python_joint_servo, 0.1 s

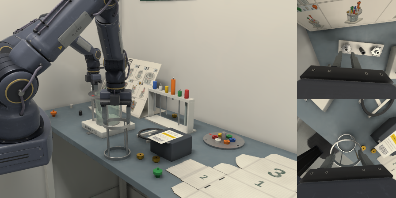R joints -12 48 12 107 -43 42 -2, 417 -51 892, 0 0 -100, 87 -50 0, 74. L joints 31 58 -8 53 -11 58 -30, 540 533 843, 0 0 -100, 0 -100 0, 27. Torso joints 566. Base. Camera -10 -1057 1290, 47 84 -27, 87 -49 0
right.servo_j([-0.217, 0.835, 0.205, 1.875, -0.758, 0.731, -0.035])
right.gripper.move(0.074)
left.servo_j([0.543, 1.015, -0.140, 0.926, -0.193, 1.005, -0.521])
left.gripper.move(0.027)
torso.move(0.566)
base.move(0.000, 0.000, 0.000)

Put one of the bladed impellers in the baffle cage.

right.servo_j([-0.217, 0.774, 0.238, 1.870, -0.711, 0.798, -0.059])
right.gripper.move(0.085)
left.servo_j([0.543, 1.015, -0.140, 0.927, -0.193, 1.004, -0.521])
